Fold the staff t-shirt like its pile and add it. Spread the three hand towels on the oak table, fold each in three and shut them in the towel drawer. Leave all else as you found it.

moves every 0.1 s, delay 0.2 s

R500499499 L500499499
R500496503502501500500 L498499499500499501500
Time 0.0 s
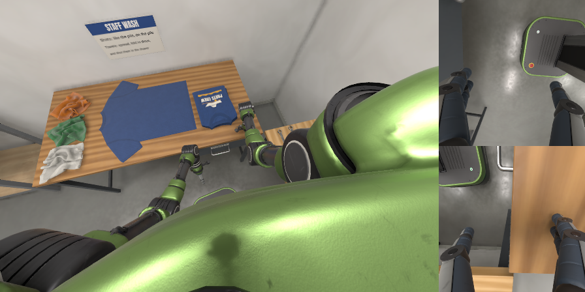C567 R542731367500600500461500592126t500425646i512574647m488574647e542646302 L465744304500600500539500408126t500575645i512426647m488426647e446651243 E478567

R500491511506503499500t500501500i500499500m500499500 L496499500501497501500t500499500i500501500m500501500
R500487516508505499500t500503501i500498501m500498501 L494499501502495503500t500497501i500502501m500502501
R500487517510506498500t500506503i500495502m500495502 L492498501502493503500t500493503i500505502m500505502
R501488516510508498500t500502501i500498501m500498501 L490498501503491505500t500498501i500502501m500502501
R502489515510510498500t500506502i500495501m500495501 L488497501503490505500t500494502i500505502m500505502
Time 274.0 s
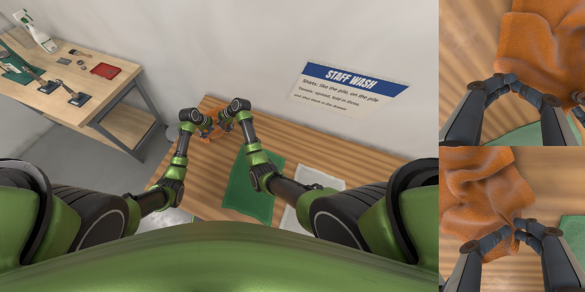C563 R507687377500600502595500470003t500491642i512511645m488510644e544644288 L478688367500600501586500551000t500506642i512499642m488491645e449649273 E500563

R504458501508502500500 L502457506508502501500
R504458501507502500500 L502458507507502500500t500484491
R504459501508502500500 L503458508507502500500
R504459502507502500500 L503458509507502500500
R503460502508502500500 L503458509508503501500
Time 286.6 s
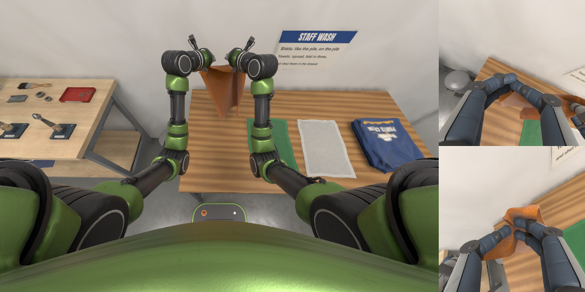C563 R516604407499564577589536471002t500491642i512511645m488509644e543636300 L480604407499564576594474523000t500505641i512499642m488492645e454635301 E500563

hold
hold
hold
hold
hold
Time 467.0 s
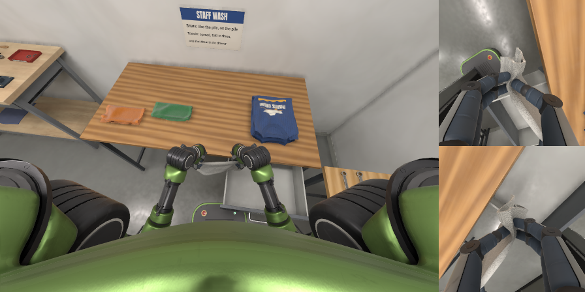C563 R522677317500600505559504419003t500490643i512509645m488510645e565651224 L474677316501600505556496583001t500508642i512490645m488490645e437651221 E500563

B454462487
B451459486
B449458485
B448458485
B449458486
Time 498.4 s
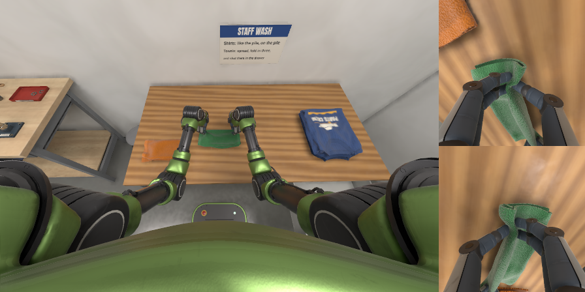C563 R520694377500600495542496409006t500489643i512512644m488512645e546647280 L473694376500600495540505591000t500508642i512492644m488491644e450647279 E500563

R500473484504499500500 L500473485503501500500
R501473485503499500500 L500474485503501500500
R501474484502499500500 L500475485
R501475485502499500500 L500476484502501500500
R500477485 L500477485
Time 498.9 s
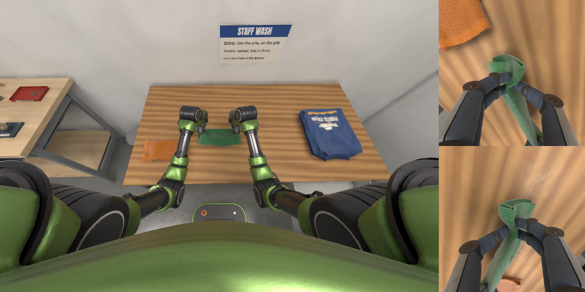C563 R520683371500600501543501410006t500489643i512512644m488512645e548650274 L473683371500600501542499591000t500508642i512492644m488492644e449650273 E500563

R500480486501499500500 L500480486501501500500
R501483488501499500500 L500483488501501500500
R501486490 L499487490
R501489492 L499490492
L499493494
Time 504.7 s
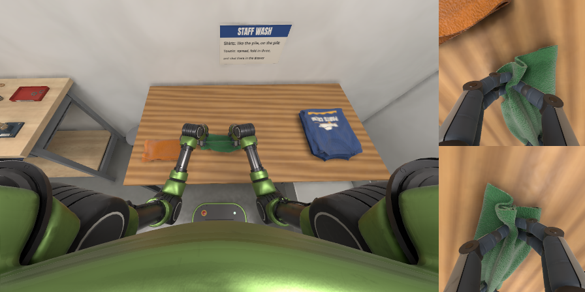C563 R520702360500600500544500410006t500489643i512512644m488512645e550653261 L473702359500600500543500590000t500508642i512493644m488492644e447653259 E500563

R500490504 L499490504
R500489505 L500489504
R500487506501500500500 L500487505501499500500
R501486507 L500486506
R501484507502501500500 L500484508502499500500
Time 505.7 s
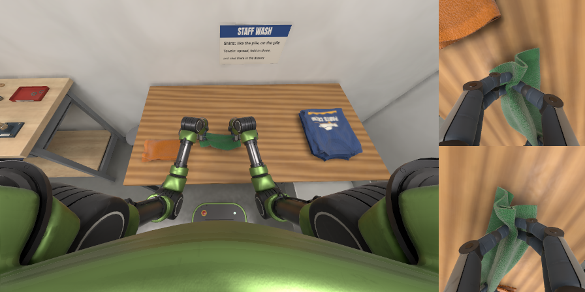C563 R520692365500600502543502410006t500489643i512512644m488512645e549652265 L473692365500600503542498591000t500508642i512493644m488492644e448652264 E500563

R500477516502501500500 L500477517
R501476518 L500476518501500500500
R501476519 L500476519501500500500
R500476520 L500476519502499500500
R500478518501500500500 L500479518
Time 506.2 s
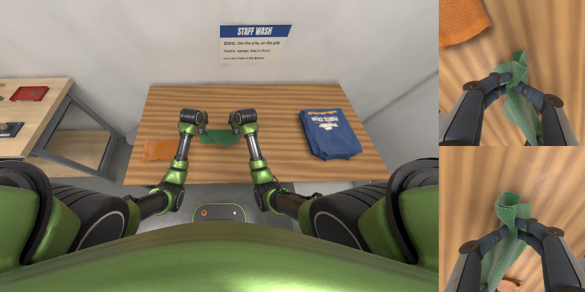C563 R520684371500600505543504410006t500489643i512511644m488512645e548650272 L473684371500600504541496591000t500508642i512493644m488492644e449650270 E500563

R500481516502500500500 L500481516
R500485512502501500500 L500485512501500500500
R500489508502501500500 L500489508502500500500
R500496501502501500500 L500496500
R500504493503500500500 L500503493503500500500
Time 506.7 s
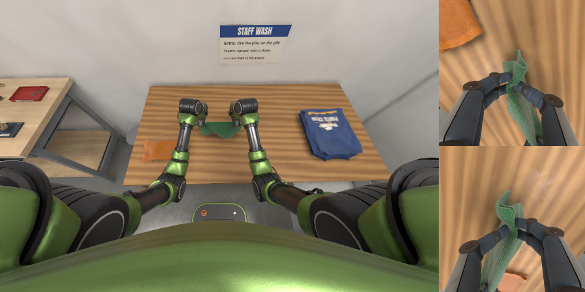C563 R520675379500600506542505410006t500489643i512511644m488512645e546647279 L473675378500600506540495592000t500508642i512493644m488492644e450648278 E500563

R500511485504500500500 L500510485503500500500
R501514480 L500514480504500500500
R501515477503500500500 L500515478
R501514478503499500500 L500514478503501500500
R500513478 L499513479
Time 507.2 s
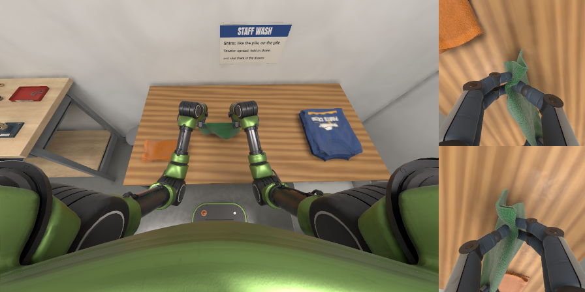C563 R520677377500600510542509410006t500489643i512511644m488512645e547649275 L473677376500600510540491591000t500508642i512493644m488492644e450649273 E500563

R500513479502499500500 L499513479502501500500
R500513479502499500500 L499513479
R500513479 L500513478502501500500
R500513479502499500500 L500513478502501500500
R500513479502499500500 L500514479502501500500
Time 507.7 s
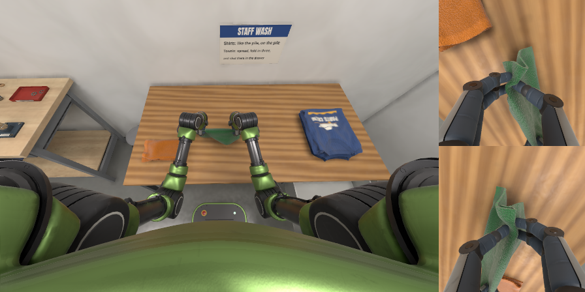C563 R520683368500599513543511410006t500489643i512511644m488511645e549652264 L473683368500599513541488591000t500508642i512493644m488492644e448652263 E500563

R500514479502498500500 L500515480502501500500
R500514480 L500515480502502500500
R500514481502498500500 L500514481
R500514481 L499514481501502500500
R500514482 L499513482
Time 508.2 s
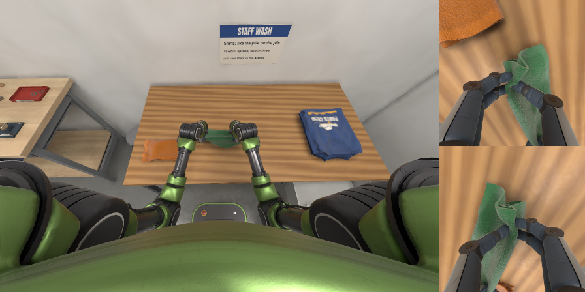C563 R520689360500599515544514411006t500489643i512511644m488511645e552654255 L473689360500599516542486590000t500508642i512493644m488492644e446654253 E500563

R500513483501499500500 L499512483501501500500
R501511484501498500500 L500511485501501500500
R501510486 L500510486
R501509487 L500509487501501500500
R500508488501499500500 L500508488
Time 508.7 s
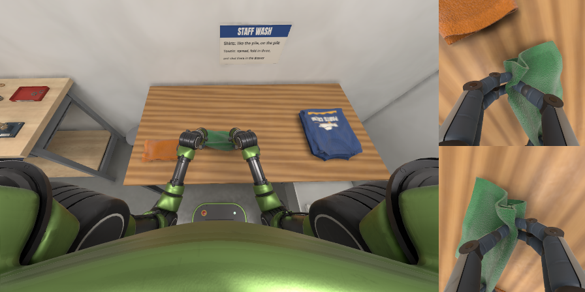C563 R520695353500599517546515412006t500489643i512511644m488511645e554654247 L473695353500599517544485589000t500508642i512493644m488492644e444654245 E500563

R500507489 L500507489500501500500
R500506490 L500506490500501500500
R500504492500499500500 L500505491
R500504493 L500504493500501501500
hold
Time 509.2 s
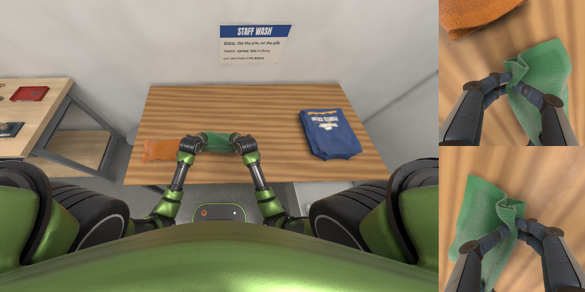C563 R520698349500598517547516413006t500489643i512511644m488511645e556654242 L473698348500598517545485588000t500508642i512493644m488492644e442654240 E500563

hold
L499500498
hold
hold
hold
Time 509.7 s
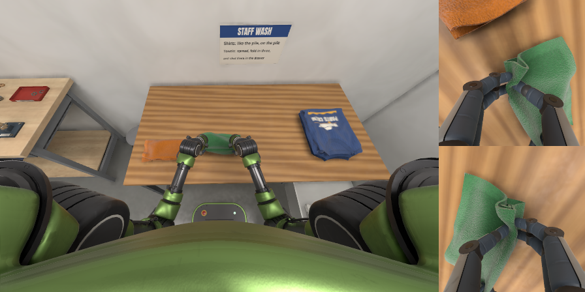C563 R520699347500599517548515413006t500489643i512511644m488511645e556654241 L473699347499599517546485588000t500508642i512493644m488492644e442654239 E500563

Lm500514494
Lt500485492i500512495m500513495
Lt500486493i500511495m500512495
Rt500516492i500489496m500488495 Lt500487494i500509496m500510496
Rt500513494i500491497m500491496 Lt500495498i500503499m500504499
Rt500511495i500492498m500492497 Lt500506502i500493502m500494501
R501499498t500505498i500497499m500497499 L499499497t500509503i500491502m500491502
R501499497t500494501i500506501m500506501 L498499496t500513503i500487502m500488502
R502499496t500491502i500508502m500508502 L498499495i500491501
R502500495t500488502i500511502m500511502 L498500495t500507500i500493500m500493500
R502500495t500491501i500508501m500508501 L498500495
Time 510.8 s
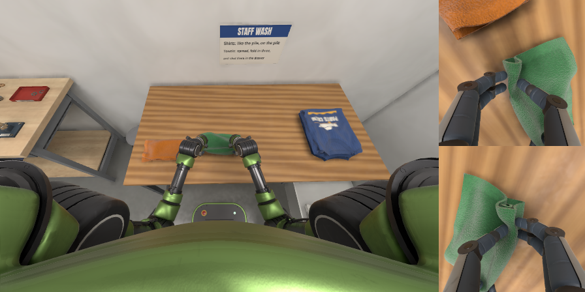C563 R521699347500599517548515413013t500485644i512515645m488515646e556654240 L473699346499598517546485588020t500519646i512482646m488482647e442654238 E500563

R502500495t500493500i500507500m500507500 L498500495t500505500i500495500m500495500
R502499495 L498499495m500496500
R502498495 L498497495t500502500
R501495494 L499495494
R501492493 L500492493
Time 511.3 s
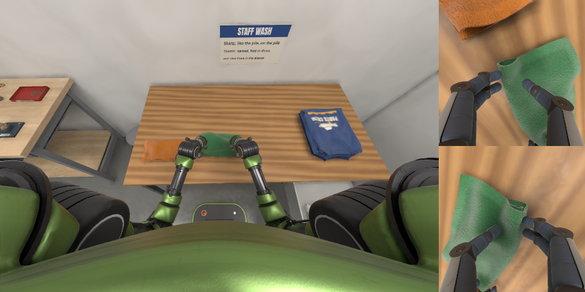C563 R521699345500598517548515413036t500473645i512525647m488526647e557654239 L472699344499599517546485588035t500527646i512475646m488475647e441653236 E500563

R500489493499500500500 L500490493499500500500
R500488496498500500500t500499500i500501500m500501500 L500488496497500500500t500501500i500499500m500499500
R500486500495499499500 L500486500495499500500
R500486505493499499500t500499500i500502500m500501500 L500486505493499500500t500502500i500498500m500498500
R500486509491499499500t500499500m500501500 L500485509491498500500
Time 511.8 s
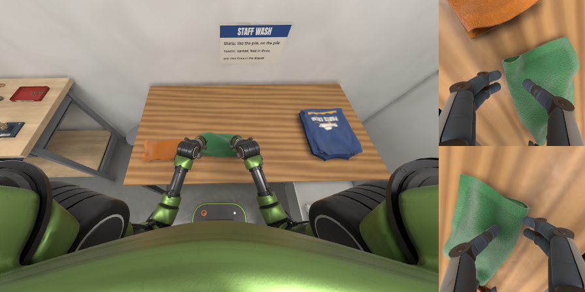C563 R522696343500599516548514413037t500472645i512526647m488527647e557653238 L472696342499599516546486588036t500527646i512474647m488474647e441653235 E500563

R500487512491500499500t500498500i500502500m500502500 L500487512490498500500t500502500i500498500m500498500
R500489514491500500500 L500489515490498500500i500498500
R500491515491500500500 L500492516492499501500t500502500m500498500
R500494515492499500500t500499500i500501500 L500494517493499501500
R502497518 L502497519
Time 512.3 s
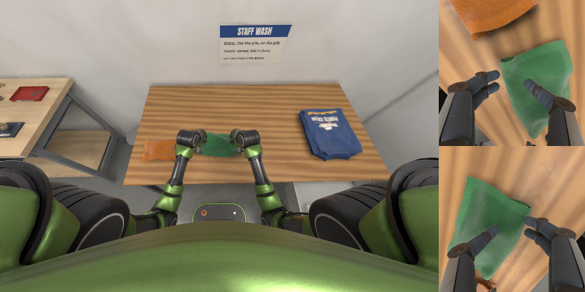C563 R522691347501600504549503413042t500470645i512529647m488529647e554654247 L472691346499600503544498590041t500530646i512471647m488472647e444654245 E500563

R504500520 L503500522
R506503523 L505502524
R507505526 L506504527
R507505527 L506505528
R505506526 L504506527
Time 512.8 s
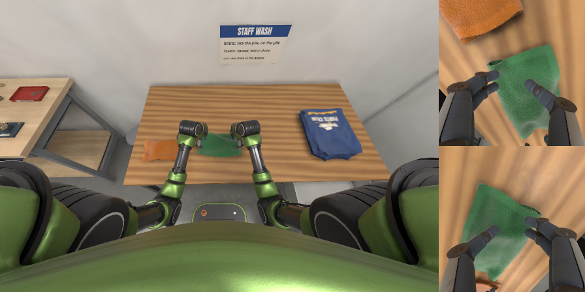C563 R523691356501600498549498413043t500469645i512529647m488529647e551653258 L472690355498600498543503590043t500531646i512471647m488470647e447653257 E500563

R503507523 L502506524
R502507519 L500506520
R501506515 L500506516
R500505511 L499506512
R499504508 L500504508
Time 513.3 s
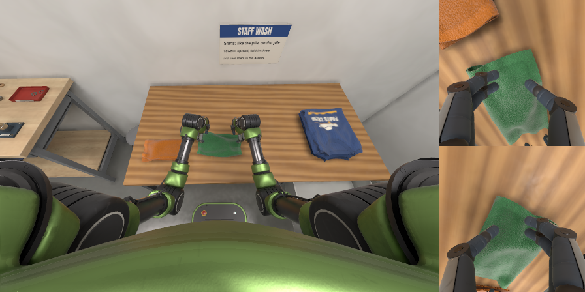C563 R525694365501600498549498413043t500469645i512529647m488529647e550651267 L474693366498600498543503590043t500531646i512471647m488470647e449651267 E500563

hold
L500500501
hold
hold
hold
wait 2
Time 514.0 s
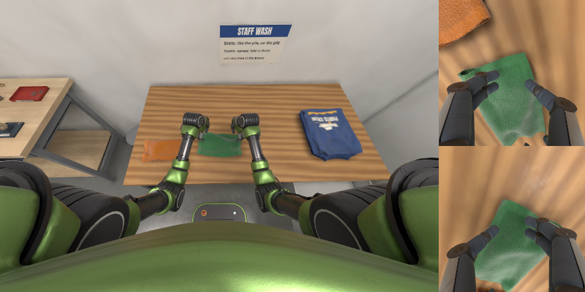C563 R524695368501600498549498413043t500469645i512529647m488529647e549651270 L473695369498600498543503590043t500531646i512471647m488470647e449650270 E500563

R500500498
hold
hold
R500499499
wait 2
R500505499 L499505500500499499500
R500511499500501500500 L498511500501498499500
R500518499 L498517501501497499500
R501521500 L497520501501497500500
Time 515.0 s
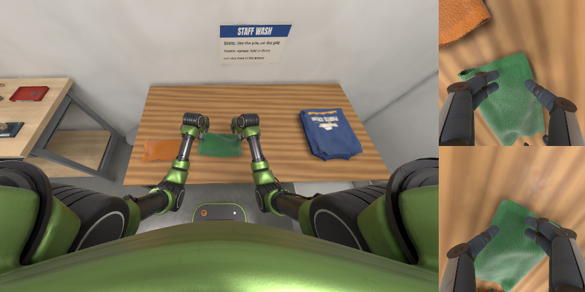C563 R524695368501600498549498413043t500469645i512529647m488529647e549651270 L473695369499600498543502590043t500531646i512471647m488470647e449650270 E500563

R501521500500501500500 L497520501502497500500
R501518500 L497518500
R500513499500501500500 L498513499501498499500
R500508499m500501500 L499509499
R500506499
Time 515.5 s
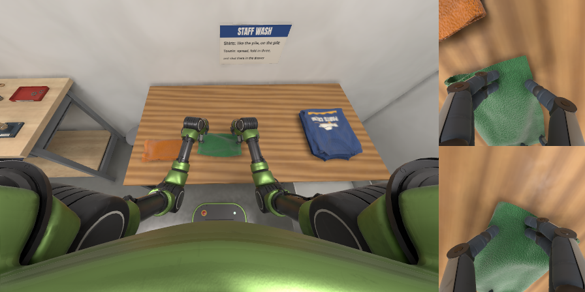C563 R525704368501600498548498412043t500469645i512529647m488529647e549651269 L472703370499600500539500592043t500531646i512471647m488470647e449651269 E500563

hold
hold
R500505499t500503500i500498500m500499501 Lt500497500i500502500m500502500
Rt500509498i500493499m500494500 Lt500492498i500506499m500506499
Rt500514496i500489497m500490498 Lt500487496i500511497m500510498
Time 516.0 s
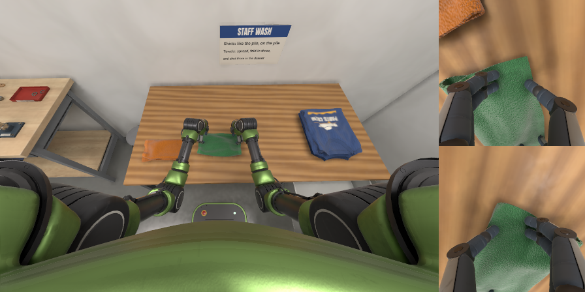C563 R524705369501600497548497412043t500469645i512529647m488529646e549651271 L472704371500600500538500592043t500530645i512471647m488470646e448651270 E500563

Rt500513496i500489497m500489498 L500503499t500487496m500511498
Rt500510497i500491498m500489499 Lt500488497i500510498m500511498
Rt500503500i500496500m500494501 L501502499t500494500i500505500m500507500
R499503499m500496501
Rt500498502i500501501m500499502 Lt500501502i500501501m500503501
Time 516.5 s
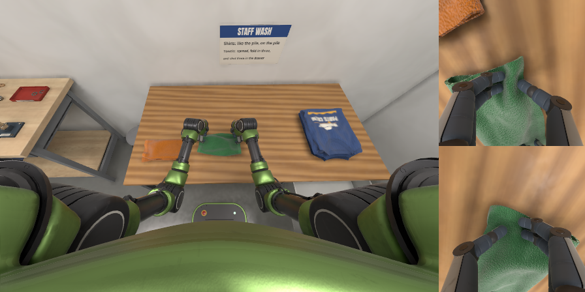C563 R525705369501600497548497412018t500484641i512518644m488521643e549651271 L472705370500600500538500592019t500516641i512482644m488480644e448651269 E500563

Ri500500501m500498502 L501502499i500500501m500502501
R499503499m500499502 Lt500502501m500501501
R498503499t500504500i500497500m500496501 L502502499t500500501m500502501
Rt500506498i500495499m500494500
Rt500511496i500491497m500490498 Lt500495499i500504499m500505499
Rt500510496i500491497m500490498 Lt500490496i500508497m500510497
R499503499t500510496i500491497m500490498 L502503499t500484493i500513496m500515496
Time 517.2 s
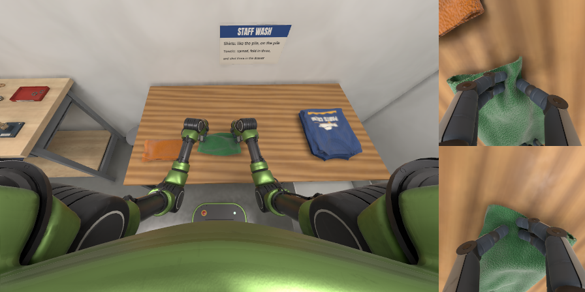C563 R524705369501600497548497412011t500487643i512514645m488516644e549651271 L473704370500600500538500592016t500516644i512484645m488482645e449651270 E500563

Rt500506498i500494499 Lm500514496
R499502499t500505498i500495499m500493499 Lt500486493i500512496m500515495
Rt500504500m500494500 Lt500486493m500515495
Rt500507497i500494498m500491498 L501502499t500485492i500512495m500515494
R499503499 Lt500484492m500515494
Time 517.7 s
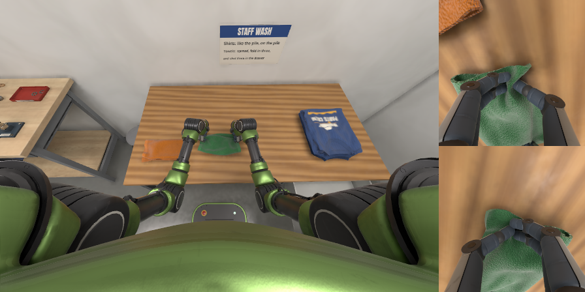C563 R524705369501600497548497412000t500496639i512505642m488509642e549651270 L473705370500600500538500592004t500510642i512490644m488486644e449651270 E500563

Rt500511494i500491496m500488496 Li500512495
R498503499 L501502499
Rt500511495i500491496m500488496 Lm500515494
Rt500511495m500488496
Ri500490496
Rt500511494m500488495
Rt500512494m500487495
Ri500489495
